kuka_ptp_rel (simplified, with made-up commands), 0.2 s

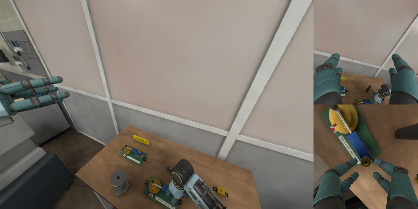R joints 5 16 -33 114 17 -109 98, 358 -117 87, 0 0 -100, 51 -86 0, 35, tips 19 -26 131, 19 26 131, -19 25 131, -19 -25 131. L joints 31 40 31 132 -90 82 -67, 428 259 620, 74 -67 -7, -59 -70 41, 112, tips 19 66 131, 19 -66 131, -19 -66 131, -19 66 131. Torso joints 749. Base. Camera 143 -4 737, 86 -5 -50, -6 -100 0

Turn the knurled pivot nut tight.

R: PTP_REL {A1 4.74, A2 5.08, A3 -4.28, A4 -1.00, A5 6.44, A6 2.61, A7 -20.68}
R: GRIP(35.3)
